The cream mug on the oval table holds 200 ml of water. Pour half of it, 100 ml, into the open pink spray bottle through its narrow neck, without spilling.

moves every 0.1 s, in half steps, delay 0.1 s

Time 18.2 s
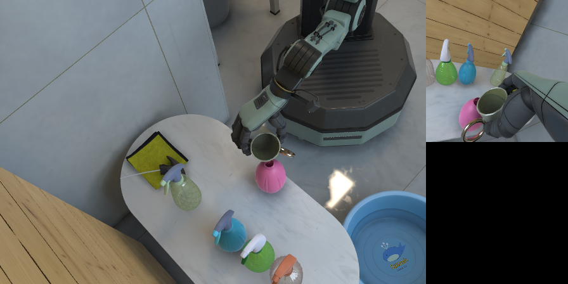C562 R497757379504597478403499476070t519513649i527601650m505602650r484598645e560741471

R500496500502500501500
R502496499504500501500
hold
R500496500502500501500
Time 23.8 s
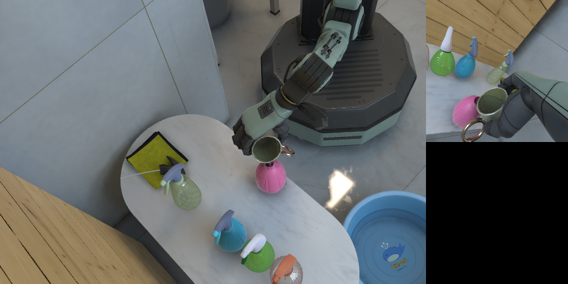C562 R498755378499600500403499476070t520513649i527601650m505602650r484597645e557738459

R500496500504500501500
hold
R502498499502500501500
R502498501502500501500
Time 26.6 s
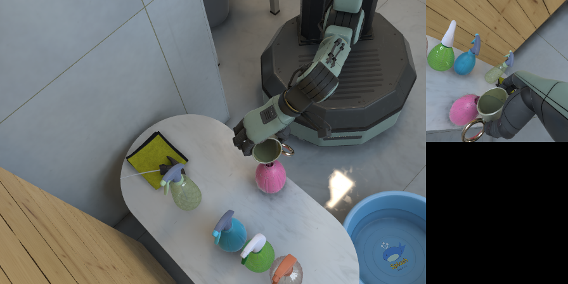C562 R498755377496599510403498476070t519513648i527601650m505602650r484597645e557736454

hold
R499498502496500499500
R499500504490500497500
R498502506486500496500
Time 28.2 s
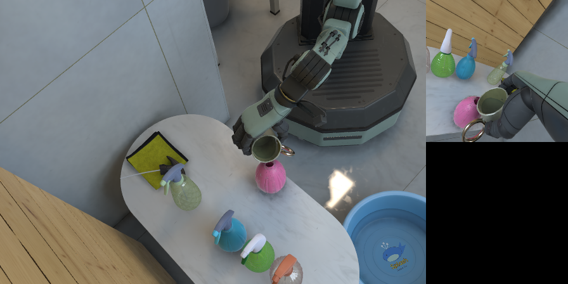C562 R498756378499600496403498476070t519513648i527601650m505602650r484597645e558739462

hold
hold
R498494506498500499500
R498490514496500499500
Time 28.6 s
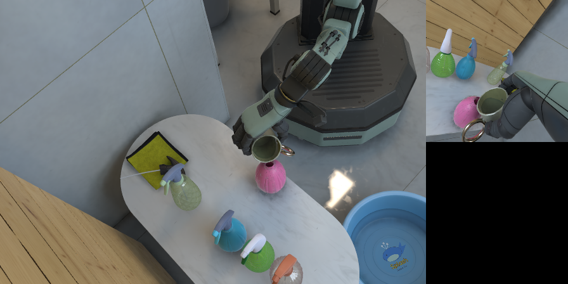C562 R498756378499600496403498476070t519513648i527601650m505602650r484597645e558739462

R499482518488500497500
R501474519479500494500
R504470516471500492500
R508472508469500492500
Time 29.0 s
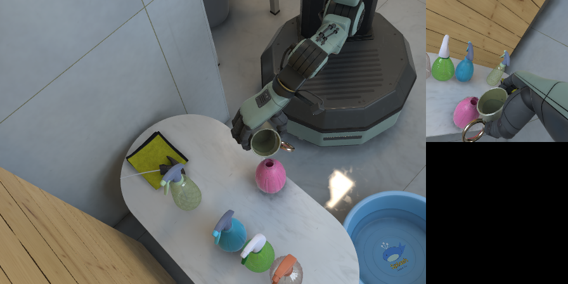C562 R498752381503599483403498476070t519513648i527601650m505602650r484597645e559741469

R512472503467500491500
R513472497467500491500
R515472491467500491500
R516472488467500491500
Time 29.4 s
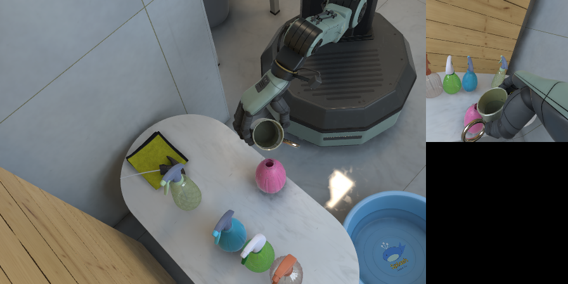C562 R500746381508592462403499476070t519513648i527601650m505602650r484598645e562742475

R518474486467502491500
R521474483467506493500
R524474477467508493500
R526474472467510493500
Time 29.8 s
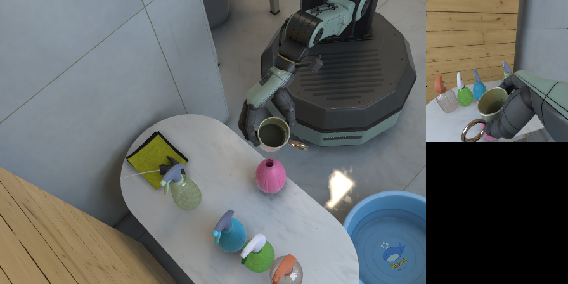C562 R504740376512579440402498478070t518513648i527601650m505602650r484598645e566743482

R528476466470516494500t503540492m500488499
R529480460472520495500
R531484452476524496500
R534488447484528498500
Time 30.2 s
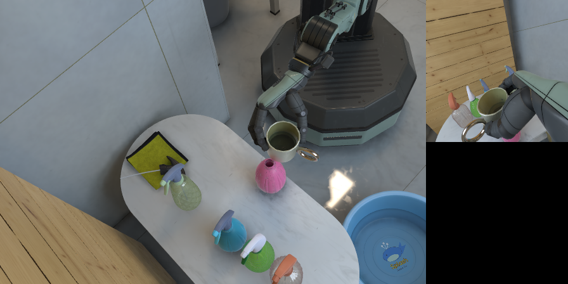C562 R511734366505561421400499492070t518513648i527601650m505602650r484598645e569743486

R534494443490530497500
R532506440496532499500
R528522439500534500500
R524536440500534500500
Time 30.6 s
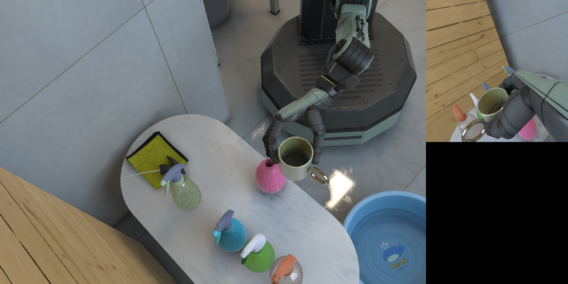C562 R517735353486557419401499517070t518513648i527601650m505602650r484598645e568742472

R517552442500530500500
R512566445501526498500t504540492
R508580454501522498500
R504590462500516500500
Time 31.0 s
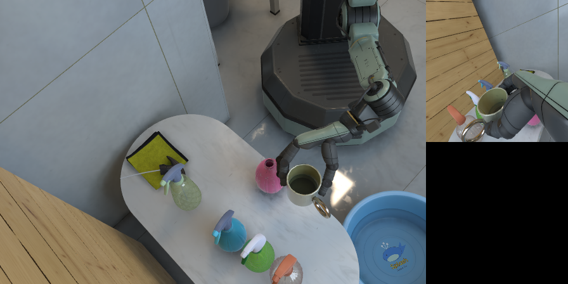C562 R520745342469557423407499537070t518513648i527601650m505602650r484598645e569739460

R501592473500510500500
R498588483
R499580489
R500570494501500498500
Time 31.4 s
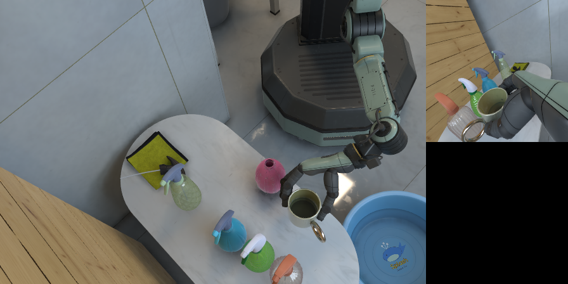C562 R520768335462556426411499545070t518513648i527601650m505602650r484598645e570736451

R499556498
R498544499
R499532502
R499524502
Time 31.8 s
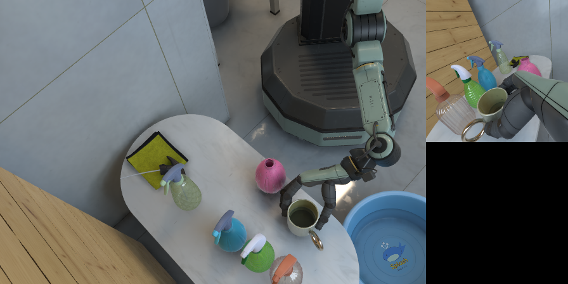C562 R519779334462556426411499545070t518513648i527601650m505602650r484598645e570735449

R500516500
R500508500
hold
hold
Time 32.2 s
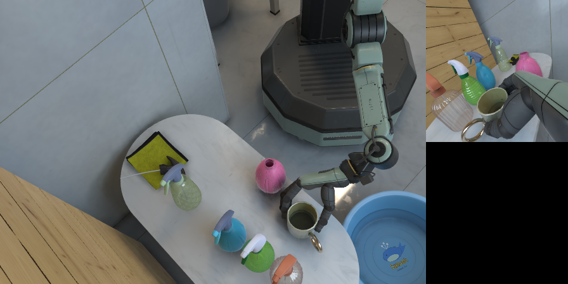C562 R519783334463556426411499545070t520513648i527601650m505601650r484597645e570735448

R500504500t503534494i500480498m500490498r500496500
Rt501515499i500492500m500496500r500498500
Rt499500500i499500500m500501500r500501500
Rt499499500i500501500
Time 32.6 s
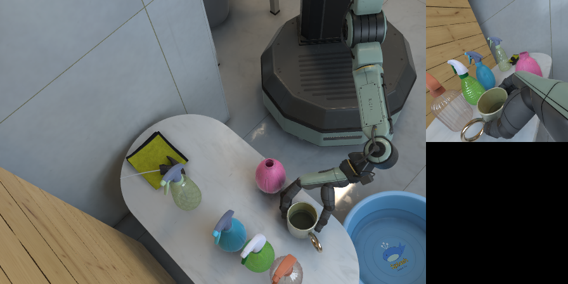C562 R519783334463556426411499545070t520512649i527601650m505601650r484597645e570735448

Rm500501500r500501500
Rt499500500i500501500m500501500r500501500
Rt500499500i500502500m500502500r500503500
Rt500495500i500506500m500506500r500507500
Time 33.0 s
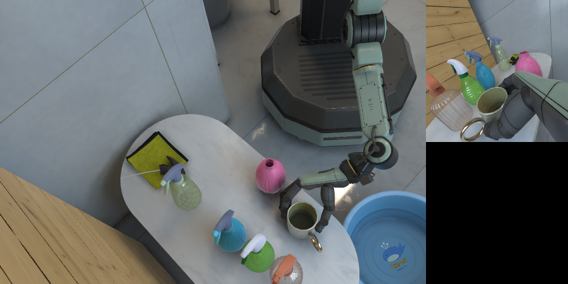C562 R519784334463557426411499545075t520510648i527603650m505603650r484599645e570735448

Rt500491500i500509500m500508500r500510500
Rt500490500i500510500m500510500r500511500
Rt500490500i500510500m500510499r500511500
Rt500492500i500508500m500509499r500509500
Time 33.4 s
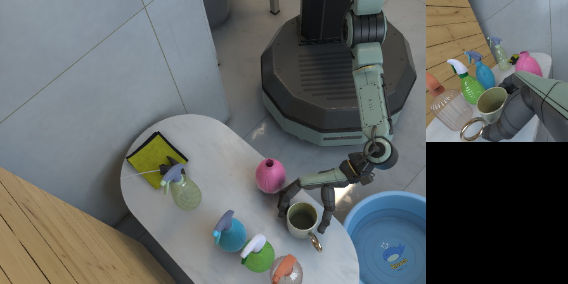C562 R519784334463557426411499545091t520502649i527612650m505611650r484608645e570735448

Ri500504500m500505500r500506500
Rt500498500i500500501m500501500
Rt500498500i500499500m500501500r500503500
R503496505t500496500i500504500m500504500r500506500
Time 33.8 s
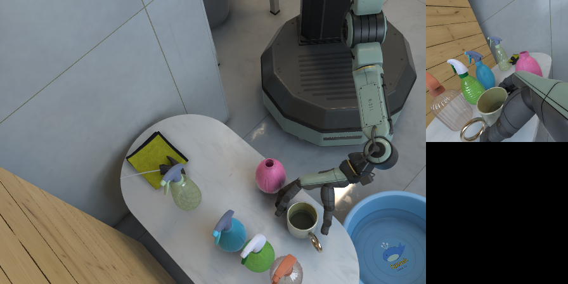C562 R519784334463557426411499545107t520494649i527620650m505620650r484617646e570735448

R508490510t500493499i500506499m500507500r500508500
R517478521
R525466529
R529458539
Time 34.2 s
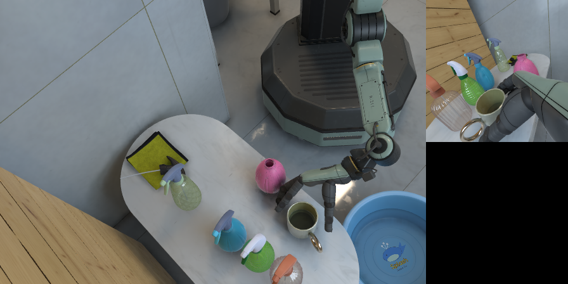C562 R521781337463557426411499545115t519488648i527625649m505625650r484625646e570736452

R533450542
R535446542
R533444542
R533444540
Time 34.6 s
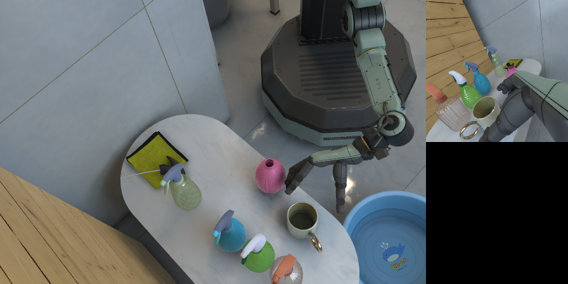C562 R529769347463557427411500545115t519487647i527623650m505626650r484626646e572740464

R532446537
R523458529
R514472516
R506486508
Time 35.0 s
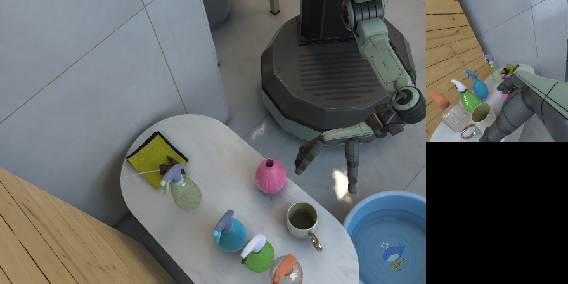C562 R535759354463557427411500545115t519487647i527623650m505626650r484626646e573741469

hold
hold
hold
hold
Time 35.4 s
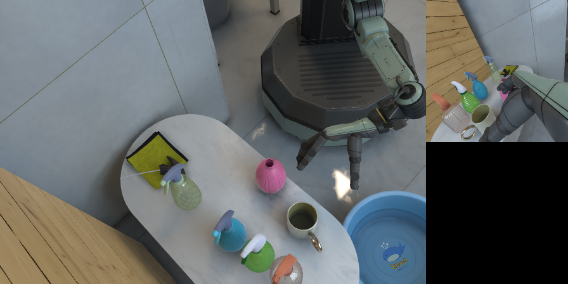C562 R536757355463557427411499545115t519487647i527623650m505626650r484626646e573741469

hold
hold
hold
hold
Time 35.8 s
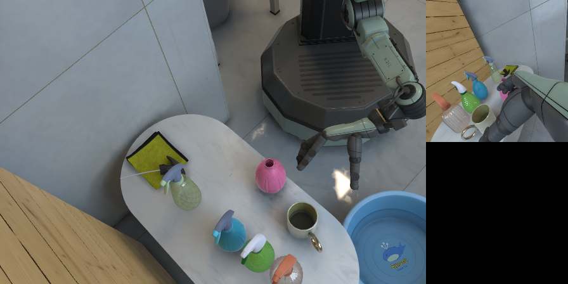C562 R536757355463557426411499545115t519487647i527623650m505626650r484626646e573741469

hold
hold
hold
hold
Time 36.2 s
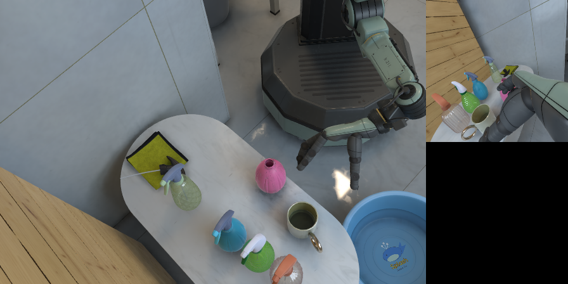C562 R536757355463557426411499545115t519487647i527623650m505626650r484626646e573741469

hold
hold
hold
hold
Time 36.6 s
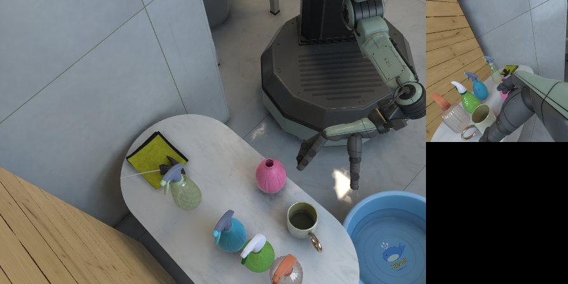C562 R536757355463557426411499545115t519487647i527623650m505626650r484626646e573741469

done
